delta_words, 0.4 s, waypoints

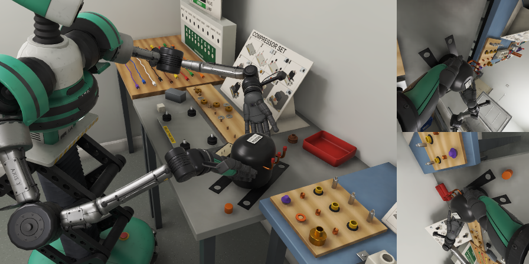R 114 523 740, 54 -21 82, 40 91 -3, 32, tips 55 104 75, 27 143 97, 9 158 96, -17 151 89, -40 123 85. L 175 520 862, -26 -22 -94, -29 -91 29, 32, tips 55 -104 74, 27 -143 97, 11 -157 97, -19 -149 92, -40 -123 85. Base. Camera 1485, 0 55 84, 100 1 0

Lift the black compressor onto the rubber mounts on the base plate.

R right 1 up 18 away 17 tipaway 6 ccw 2 tipright 2 close 15t500501500i499499500m486482518r494483519l500500500 L left 9 up 16 near 16 tipnear 5 cw 2 tipleft 3 close 15t501500500i500499498m483513513r499513514l500500500 B500500500
